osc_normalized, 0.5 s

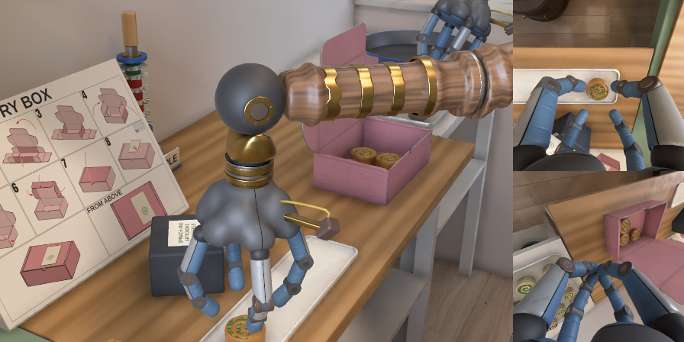R 584 -303 157, 29 46 -84, 78 39 49, 11, tips 0 -16 177, 9 -1 176, -2 14 177, -10 -1 177. L 570 512 76, 4 0 -100, -71 70 -3, 69, tips 0 44 179, 45 0 179, 0 -45 179, -44 0 178. Base. Camera 158 1192 647, 45 -78 -43, -87 -50 -1

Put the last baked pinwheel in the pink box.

[0.000, 0.000, 0.000, 0.000, 0.000, 0.000, 1.00, 0.000, 0.028, -0.018, -0.059, 0.004, -0.034, 0.000, -0.053, -0.035, 0.053, 0.000, -0.035, 0.013, -0.023, -0.182, 0.000, 0.000, 0.000, 0.29, 0.000, 0.000, 0.000, 0.000, 0.000, 0.000, 0.000, 0.000, 0.000, 0.000, 0.000, 0.000, 0.000, 0.000, 0.000]
